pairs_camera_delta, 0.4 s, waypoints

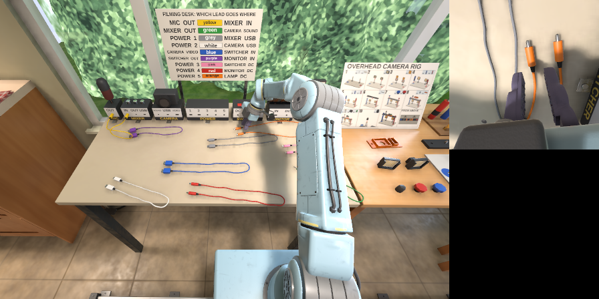R 97 -106 905, -32 69 65, -26 -73 64, 23. Base. Head 0 49. Camera 1469, 0 -66 -75

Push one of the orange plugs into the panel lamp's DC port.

position x=-9 y=+18 z=+17 rotation rx=+0.0 ry=+0.3 rz=+0.4 | head pan=-0.1 tilt=+0.0
